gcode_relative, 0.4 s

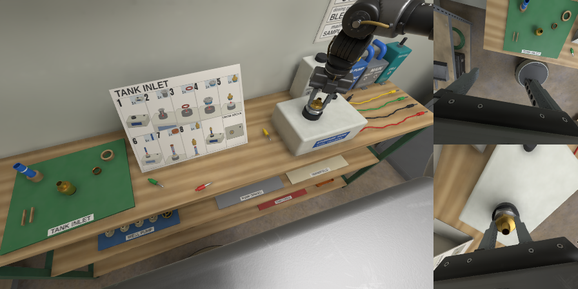R 503 -513 167, 0 0 -100, -62 -78 0, 36. L 356 535 380, 0 0 -100, 0 -100 0, 110. Base. Camera 120 -22 643, 55 -17 -82, -30 -95 0

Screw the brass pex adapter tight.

T1 G91 G1 X0.0 Y0.0 Z0.0 A0.0 B0.0 C0.0 S51.1
